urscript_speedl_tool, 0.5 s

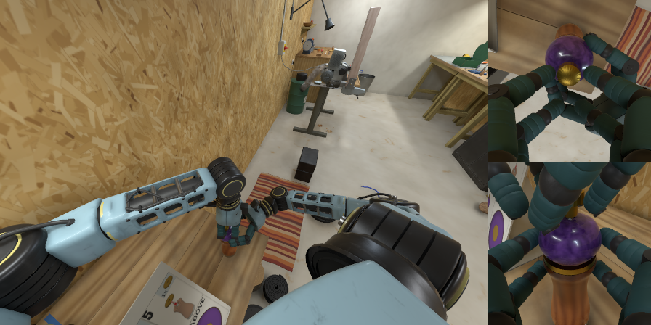R -51 537 231, -84 14 -53, -53 0 85, 49, tips 19 -32 131, 19 33 131, -19 29 131, -19 -30 131. L -38 477 227, 0 100 0, 11 0 99, 25, tips 19 20 131, 19 -21 131, -19 -13 129, -19 13 129. Base. Camera 666, 0 68 73, 100 0 0

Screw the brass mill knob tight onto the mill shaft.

speedl(in_tool([0.000, 0.000, 0.000, 0.00, 0.00, 0.00]), a=5) # right
rq_move(177) # right
set_thumb([0.000, 0.000, 0.000]) # right
set_index([0.000, 0.000, 0.000]) # right
set_middle([0.000, 0.000, 0.000]) # right
set_ring([0.000, 0.000, 0.000]) # right
speedl(in_tool([0.020, 0.033, 0.000, 0.00, 0.00, -2.23]), a=5) # left
rq_move(195) # left
set_thumb([0.000, 0.002, 0.001]) # left
set_index([0.000, 0.000, 0.000]) # left
set_middle([0.000, -0.012, 0.003]) # left
set_ring([0.000, 0.012, 0.003]) # left
set_base([0.000, 0.000, 0.000])
